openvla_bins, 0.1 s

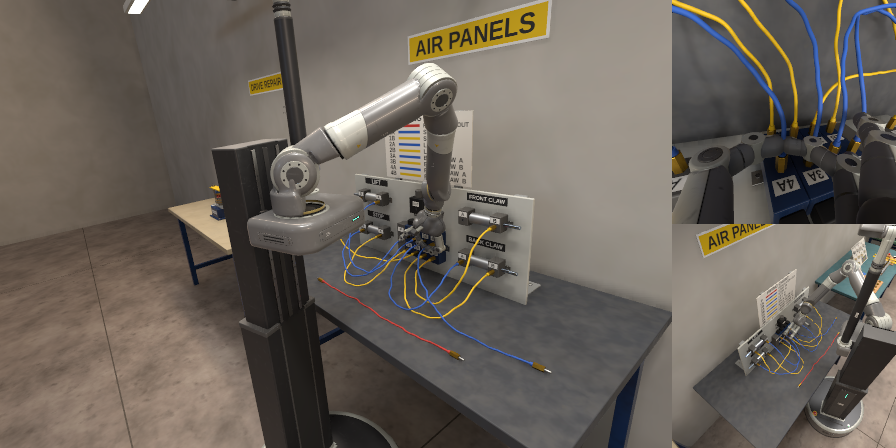R 344 95 1389, 3 77 64, -62 -49 61, 0, tips 0 -11 157, 30 98 175, 0 7 159, -30 97 175. Base. Camera 701, -10 -95 -31

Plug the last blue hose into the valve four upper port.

129 128 129 128 128 128 0 128 128 128 128 128 128 128 128 128 128 128 128 128 128 128
